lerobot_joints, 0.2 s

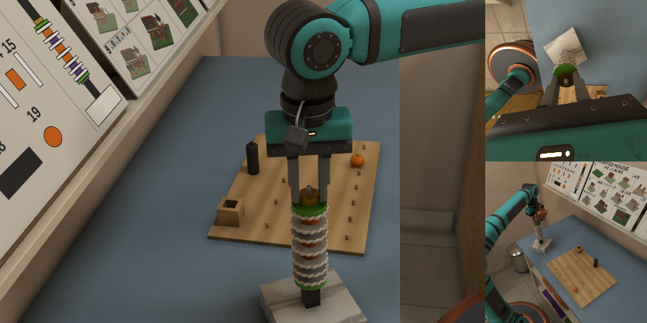R joints -33 -5 93 0 92 111, 518 297 1075, 0 0 -100, 98 21 0, 27. Camera 423 1002 1564, 22 -83 -52, -97 -22 -7
{"j1.pos": -33.0, "j2.pos": -4.6, "j3.pos": 92.6, "j4.pos": 0.0, "j5.pos": 92.0, "j6.pos": 111.1, "grip.pos": 25}

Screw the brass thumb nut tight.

{"j1.pos": -32.9, "j2.pos": -4.6, "j3.pos": 92.7, "j4.pos": 0.1, "j5.pos": 92.0, "j6.pos": 146.5, "grip.pos": 0}
